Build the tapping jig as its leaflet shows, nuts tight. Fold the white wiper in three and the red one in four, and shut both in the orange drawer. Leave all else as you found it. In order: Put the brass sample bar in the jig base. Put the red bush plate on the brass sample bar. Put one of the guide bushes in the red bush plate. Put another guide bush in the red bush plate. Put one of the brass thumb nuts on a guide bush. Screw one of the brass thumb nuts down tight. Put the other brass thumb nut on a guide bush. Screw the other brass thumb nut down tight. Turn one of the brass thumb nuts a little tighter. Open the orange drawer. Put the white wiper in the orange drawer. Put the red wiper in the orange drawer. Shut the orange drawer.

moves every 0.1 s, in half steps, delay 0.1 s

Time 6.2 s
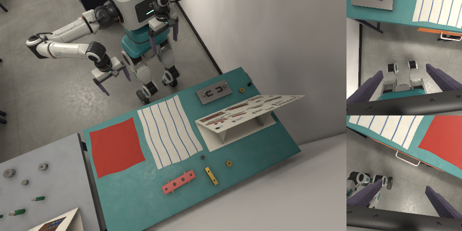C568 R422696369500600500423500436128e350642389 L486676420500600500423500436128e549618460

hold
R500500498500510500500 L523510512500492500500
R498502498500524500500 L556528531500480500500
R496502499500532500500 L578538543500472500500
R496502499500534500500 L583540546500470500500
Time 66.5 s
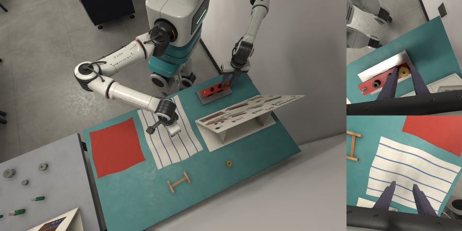C568 R492700308500600500444500583051e423625338 L574710381500600500598500519036e599630451

L500500500500394500500
L500500500500394500500
L500500500500394500500
L500500500500394500500
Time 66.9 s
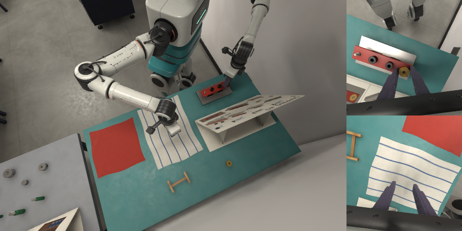C568 R492700308500600500444500583051e423625338 L574710381500600500552500585036e599628451

L500500500502392500500
L500500500502392500500
L500500500500394500500
L498500500500394500500
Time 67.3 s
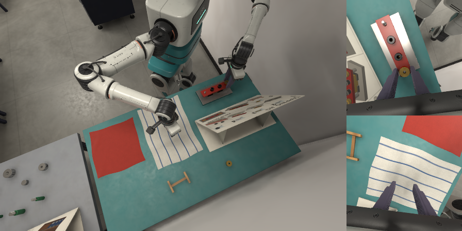C568 R492700308500600500444500583051e423625338 L574710381500600500473500596036e598626450

L500500500500400500500
L500500500500438500500
hold
hold
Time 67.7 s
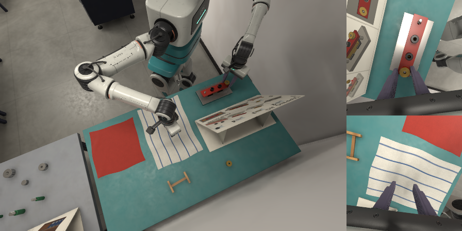C568 R492700308500600500444500583051e423625338 L574710381500600500424500565036e597624450

L500500500500500500464
hold
hold
hold
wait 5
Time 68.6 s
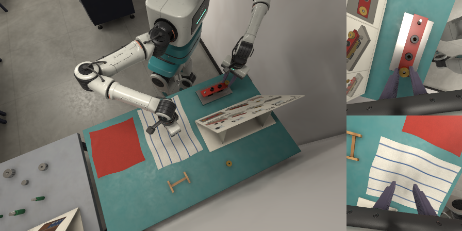C568 R492700308500600500444500583051e423625338 L574710382500600500424500565029e597624450

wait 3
L502500500500546500500
L502500500500592500500
L502500500500606500500
L502500500500606500500
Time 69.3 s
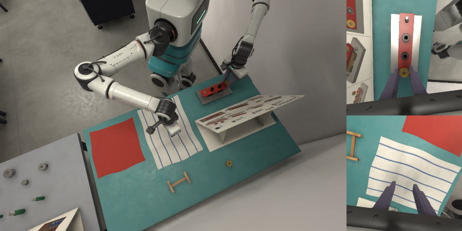C568 R492700308500600500444500583051e423625338 L574710382500600500451499587029e598625450

L502500500500606500500
L502500500500606500500
L502500500500606500500
L502500500500606500500
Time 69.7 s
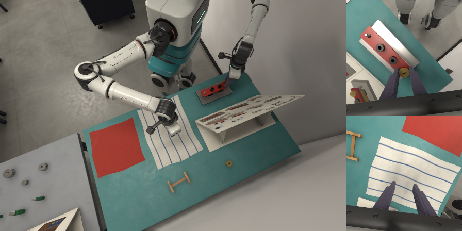C568 R492700308500600500444500583051e423625338 L574710382500600501530499595029e598628451

L502500500500606500500
L502500500500608500500
L502500500500608500500
L502500500500606500500
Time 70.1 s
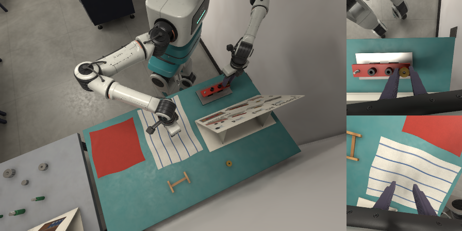C568 R492700308500600500444500583051e423625338 L574710381500600501590500543029e599630451

L502500500500606502500
L502500500500606502500
L502500500500606500500
L502500500500606500500
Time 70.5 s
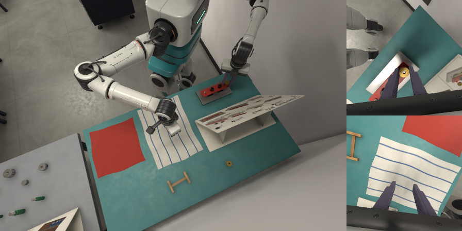C568 R492700308500600500444500583051e423625338 L573710381500600501593500463029e599632451

L502500500500606500500
L502500500500608500500
L502500500500608500500
L502500500500606502500
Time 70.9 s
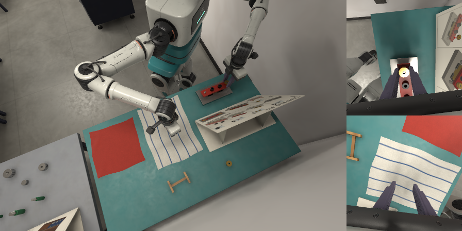C568 R492700308500600500444500583051e423625338 L573710382500600500536500407029e599633451

L502500500500606502500
L504500499500606500500
L504500499500606500500
L502500500500606500500
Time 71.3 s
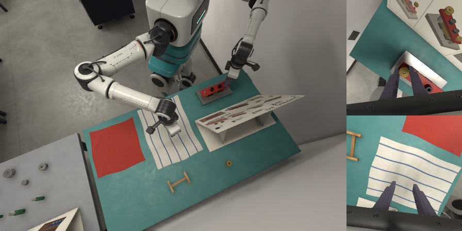C568 R492700308500600500444500583051e423625338 L573710382500600500456500410029e599634451

L502500500500606500500
L502500500498608500500
L502500500498608500500
L502500500500600500510
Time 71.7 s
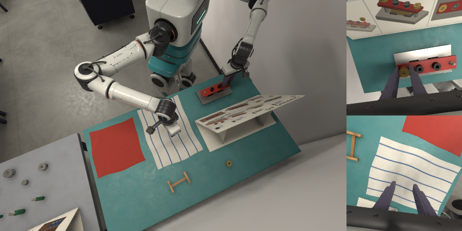C568 R492700308500600500444500583051e423625338 L574710382500600501404500471029e599635452

L502500500500560500507
L502498500500520500500
hold
hold
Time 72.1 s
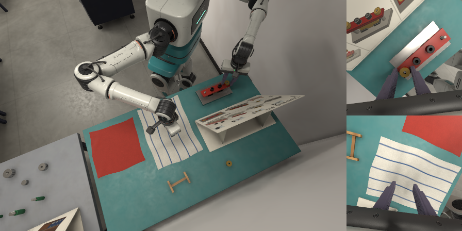C568 R492700308500600500444500583051e423625338 L574710382500600501402500518036e600636452

hold
hold
hold
L498502500
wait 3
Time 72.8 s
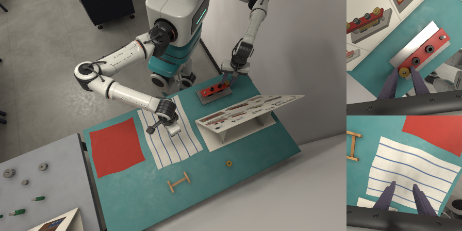C568 R492700308500600500444500583051e423625338 L574710382500600501402500518036e599636451

L500500500500454500500
L500500500500408498500
L500500500500394498500e500490502
L500498500500392500500
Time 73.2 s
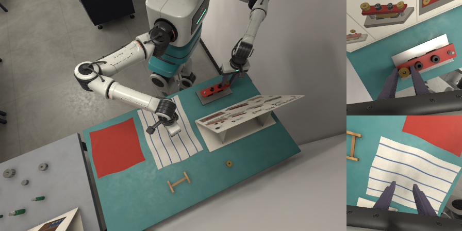C568 R492700308500600500444500583051e423625338 L574710382500600500404501474036e599636451

L500498500500392500500
L500500500500392500500
L500500500500392500500
L500500500500392500500
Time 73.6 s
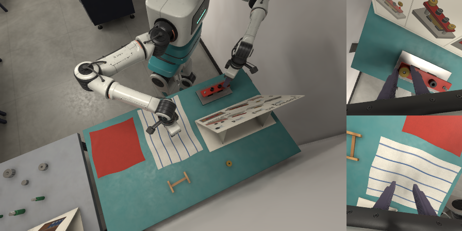C568 R492700308500600500444500583051e423625338 L574710382500600501455501411036e599634451

L500500500498394500500
L500500500500394500500
L500500500500392500500
L500500500500392500500
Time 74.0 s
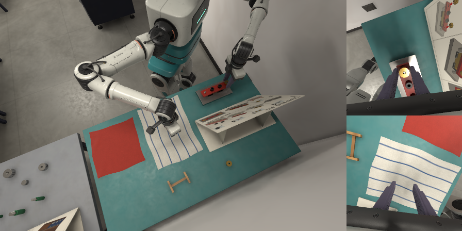C568 R492700308500600500444500583051e423625338 L574710382500600501535501406036e599633451

L500500500500392500500
L500500500500392500500e497488496
L500500500500392498500
L500500500500392500500
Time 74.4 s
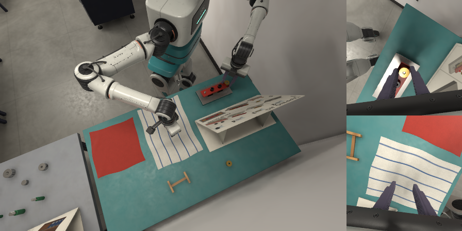C568 R492700308500600500444500583051e423625338 L574710382500600500593500463036e599632451

L500500500500394500500
L502500500500394500500
L500500500500392500500
L500500500500392500500
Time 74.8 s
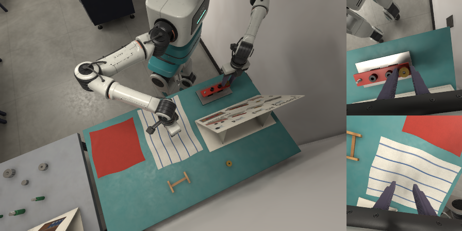C568 R492700308500600500444500583051e423625338 L574710382500600500590500543036e599630451

L500500500500392500500
L500500500500392498500
L500500500500394498500
L498500500500394500500
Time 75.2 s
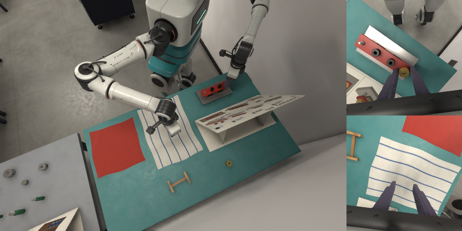C568 R492700308500600500444500583051e423625338 L574710382500600500529500596036e599629451

L500500500500392500500
L500500500500392500500
L500500500500392500500
L500500500500400500500
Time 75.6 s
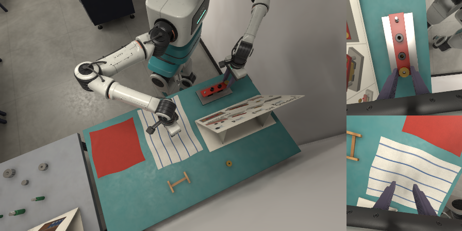C568 R492700308500600500444500583051e423625338 L574710382500600500449500586036e598626451

L500500500500438500500
hold
hold
L500500500500500500464
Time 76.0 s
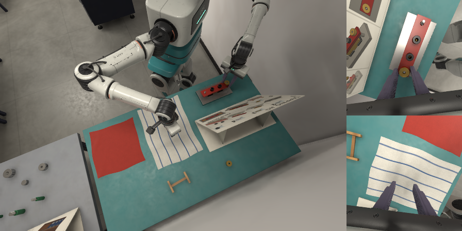C568 R492700308500600500444500583051e423625338 L574710382500600500421500561036e598625451

hold
hold
hold
hold
hold
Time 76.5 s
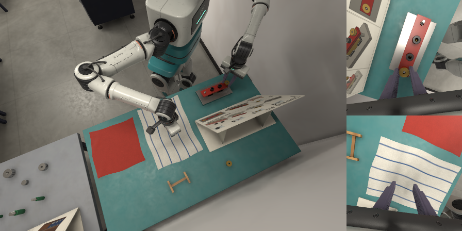C568 R492700308500600500444500583051e423625338 L574710382500600500421500561029e598625451

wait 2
L500500500500546500500
L500500500500594502500
L500500500500608502500
L500500500500608500500
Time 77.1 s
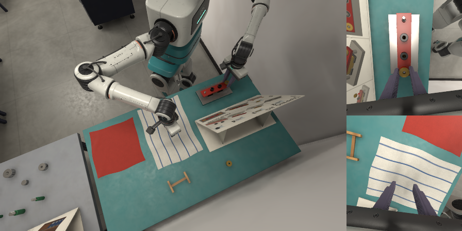C568 R492700308500600500444500583051e423625338 L574710382500600500456500590029e598626451

L500500500500608500500
L500500500500608500500
L500500500500608500500
L500500500500608500500
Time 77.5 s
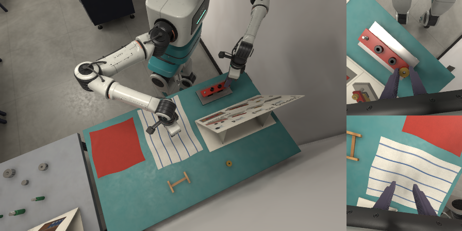C568 R492700308500600500444500583051e423625338 L574710381500600500537500593029e599629451

L500500500500608500500
L500500500500608500500
L500500500500608500500
L500500500500608500500
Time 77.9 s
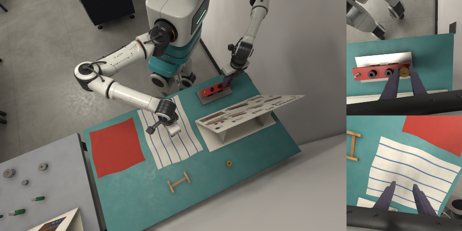C568 R492700308500600500444500583051e423625338 L574710381500600500593500535029e599631451

L500500502500608500500
L500500502500608500500
L500500502500608500500
L500500502500608500500
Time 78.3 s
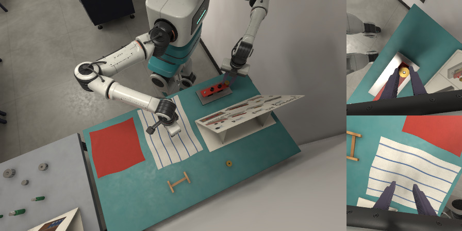C568 R492700308500600500444500583051e423625338 L573710381500600500589500455029e599632451

L500500500500606500500
L502500500500606500500
L502500500500608500500
L502500500500608500500
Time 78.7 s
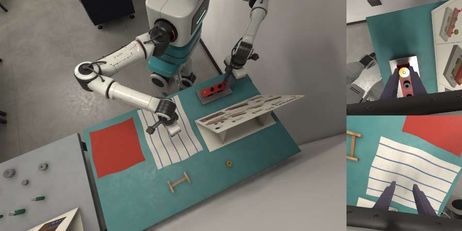C568 R492700308500600500444500583051e423625338 L573710382500600500527500404029e599634451

L502500500500608500500
L502500500500608500500
L502500500500608500500
L502500500500608500500
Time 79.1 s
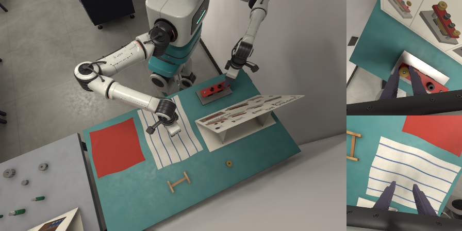C568 R492700308500600500444500583051e423625338 L573711382500600500447500415029e600635452

L502500500500608500500
L502500500500608500500
L502500500500608500500
L500500500500600500510
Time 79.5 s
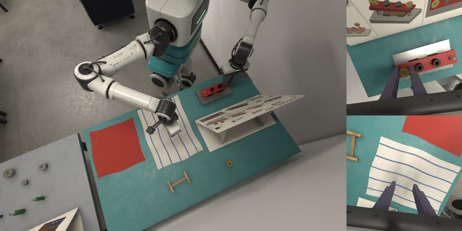C568 R492700308500600500444500583051e423625338 L574711382500600500402500482029e600636452

L500500500500562500507
L500500500500522500500
hold
hold
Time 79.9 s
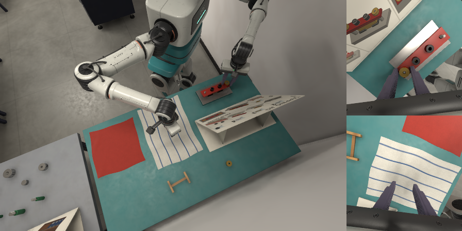C568 R492700308500600500444500583051e423625338 L574711382500600500402500520036e600636452

hold
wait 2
L500500500500454500500e500490502
L500500500500408500500
L500500498500394500500
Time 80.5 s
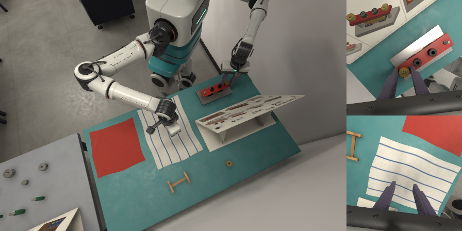C568 R492700308500600500444500583051e423625338 L574711382500600500400500495036e599635452

L500500498500394500500
L500500500500394500500
L500500500500394500500
L500500500500392500500
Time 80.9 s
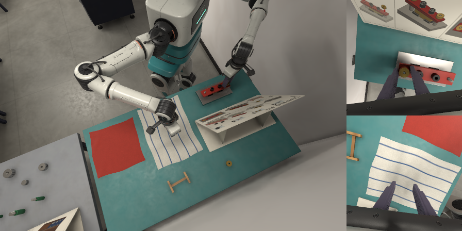C568 R492700308500600500444500583051e423625338 L574711382500600500435500424036e599634451

L500500500500392500500
L500500500500394500500
L500500500500394500500
L500500500500394500500
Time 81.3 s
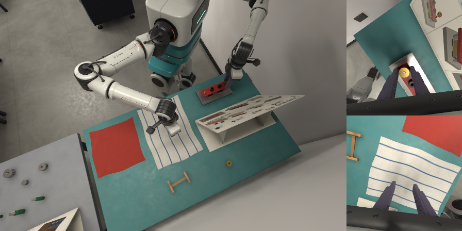C568 R492700308500600500444500583051e423625338 L574711381500600500512500401036e599634451

L500500500500392500500
L500498500500392498500
L500498500500394498500
L500500500500394500500
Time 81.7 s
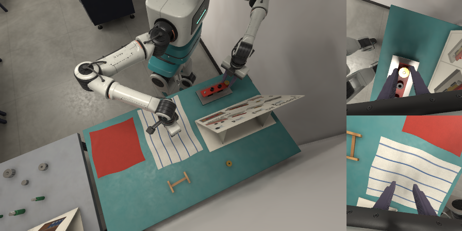C568 R492700308500600500444500583051e423625338 L574710382500600500581500441036e599633451

L500502500500394500500
L500500500500394500500
L500500500500392500500
L500500500500392500500e498486498
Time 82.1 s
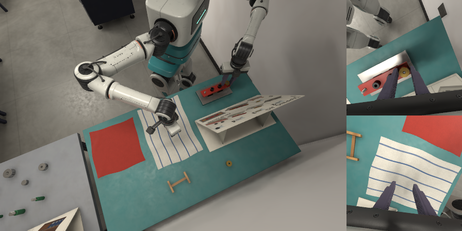C568 R492700308500600500444500583051e423625338 L574710381500600501598500519036e599632451

L500500500500394498500
L500500500500394498500
L500500500500394500500
L500500500500394500500
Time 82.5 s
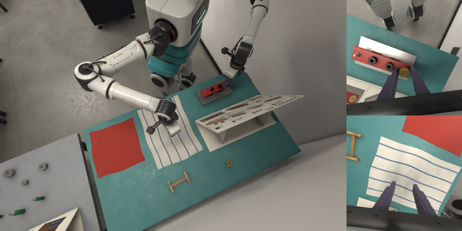C568 R492700308500600500444500583051e423625338 L574711382500600500553500585036e598629451

L500500500500392500500
L498500500500392500500
L500500500500394500500
L500500500500394500500
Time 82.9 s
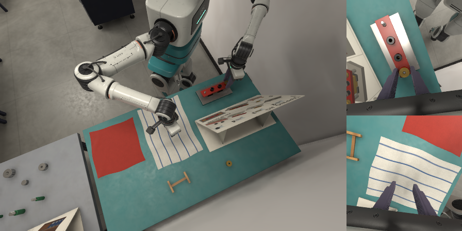C568 R492700308500600500444500583051e423625338 L574711382500600500473500596036e598627451

L500500500500400500500
L500500500500438500500
hold
hold
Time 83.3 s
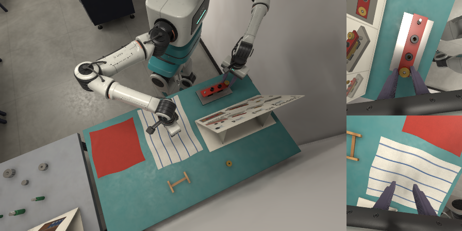C568 R492700308500600500444500583051e423625338 L574711381500600500424500566036e598625451

L500500500500500500464
hold
hold
hold
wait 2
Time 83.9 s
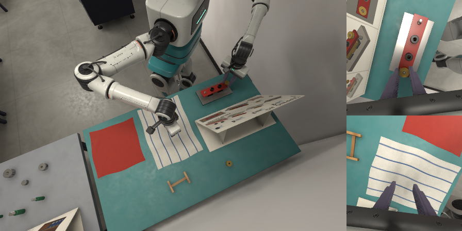C568 R492700308500600500444500583051e423625338 L574711382500600500424500565027e598625450

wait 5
L502500500
hold
hold
L502500500500546500500
L502500500500592500500
L502500500500606500500
L502500500500606500500
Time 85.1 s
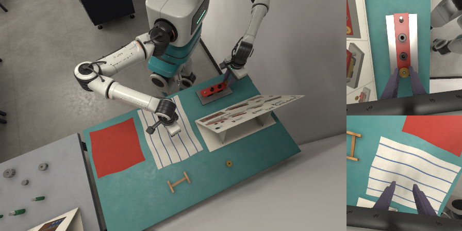C568 R492700308500600500444500583051e423625338 L574711382500600500460500592027e598627451

L502500500500606500500
L502500500500608500500
L502500500500608500500
L502500500500606500500
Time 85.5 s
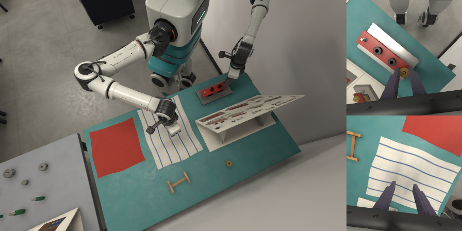C568 R492700308500600500444500583051e423625338 L574711382500600500541500591027e598629451

L502500500500606500500
L502500500500606500500
L502500500500606500500
L502500500500608500500
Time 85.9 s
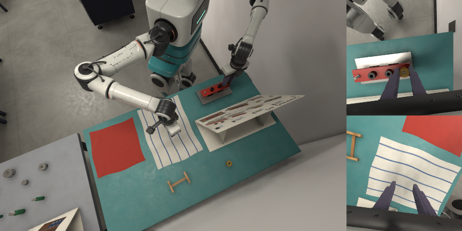C568 R492700308500600500444500583051e423625338 L574711382500600500597500523027e599631451

L502500500500608500500
L502500500500606500500
L502500500500606500500
L502500500500606500500
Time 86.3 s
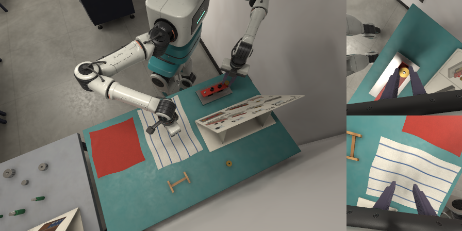C568 R492700308500600500444500583051e423625338 L574711382500600500588500453027e599633451

L502500500500606500500
L502500500500608500500
L502500500500608500500
L502500500500606500500
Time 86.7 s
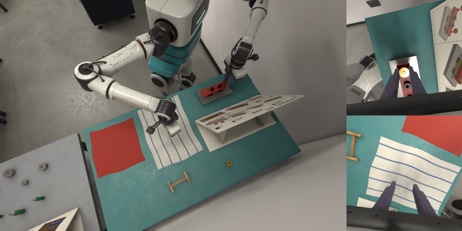C568 R492700308500600500444500583051e423625338 L574711382500600500525500403027e599634451

L502500500500606500500
L502500500502606500500
L502500500502606500500
L502500500500608500500
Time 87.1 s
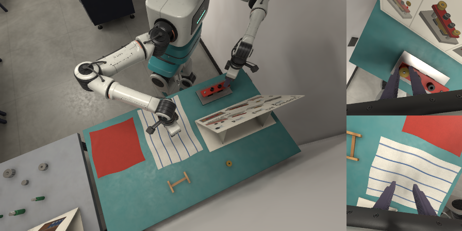C568 R492700308500600500444500583051e423625338 L574711382500600500438500421027e599635452

L502500500500608500500
L502500500500606500500
L502500500500606500500
L502500500500600500510
